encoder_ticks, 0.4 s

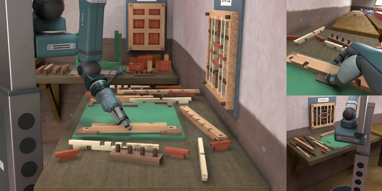R joints 89 57 130 -58 50, 107 -471 37, 47 -36 -81, -59 -81 1, 13, tips 15 27 124, 16 67 125, 6 45 63. Torso joints 717. Base. Camera -576 -1487 413, 58 79 -22, 81 -59 1
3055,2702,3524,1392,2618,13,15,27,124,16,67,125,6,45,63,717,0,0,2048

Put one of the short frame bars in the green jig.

3057,2709,3516,1394,2617,0,17,41,121,18,51,121,6,45,63,717,0,0,2048
